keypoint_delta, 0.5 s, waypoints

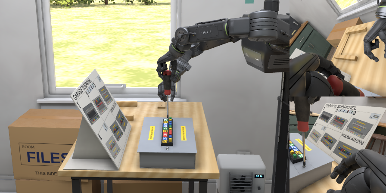R 98 504 1722, 11 81 -58, -89 -17 -41, 18, tips 13 24 104, 20 54 105, 5 55 105, -8 34 56, -18 33 50. L 87 373 1587, 0 100 0, 77 0 -64, 26, tips 12 -20 105, 20 -58 106, 4 -58 105, -8 -36 47, -18 -35 43. Base. Camera 619, 0 27 96, 100 1 0

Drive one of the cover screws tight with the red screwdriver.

R500500500504501502496499499t500500500i500500500r500500500l500500500 L498500502469499500531499502t502480495i499509498m501510497r500502500l501501501 B500500500
